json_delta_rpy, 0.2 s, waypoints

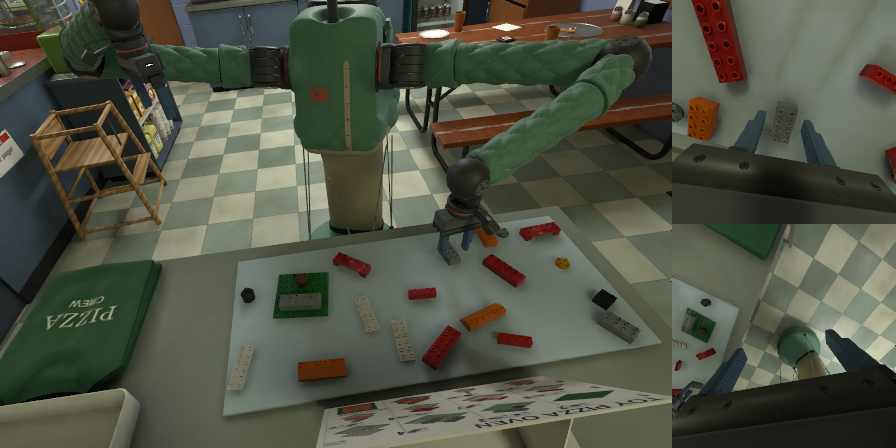R 576 -322 386, 0 0 -100, -52 -85 0, 110. L 624 392 51, 0 0 -100, 45 -89 0, 50. Base. Camera 1290 278 715, -72 -20 -66, -20 98 -8

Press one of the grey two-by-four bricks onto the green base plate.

{"right": {"position": {"x": 0.2, "y": 0.0, "z": -0.1}, "rotation": {"roll": 0.1, "pitch": 0.0, "yaw": 0.0}}, "left": {"position": {"x": -0.2, "y": -0.7, "z": -0.2}}, "base": {"forward": 0.1, "left": 0.0, "turn_left": 0.0}}
